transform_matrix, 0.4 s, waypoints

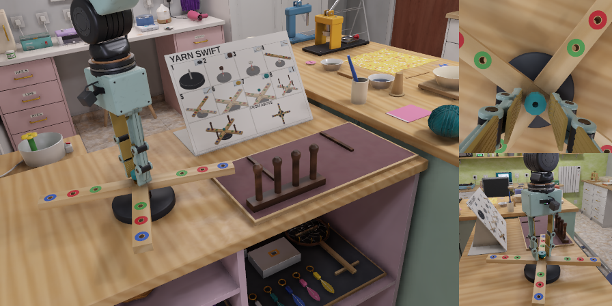R 866 349 99, 0 0 -100, 97 25 0, 42. Camera 69 482 555, 79 -37 -49, -46 -88 -8
matrix: -0.252 0.968 -0.001 0.866 0.968 0.252 0.001 0.349 0.001 -0.001 -1.000 0.099; gripper: 0.042

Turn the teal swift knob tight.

matrix: -0.570 0.822 -0.001 0.866 0.822 0.570 0.000 0.348 0.001 -0.001 -1.000 0.098
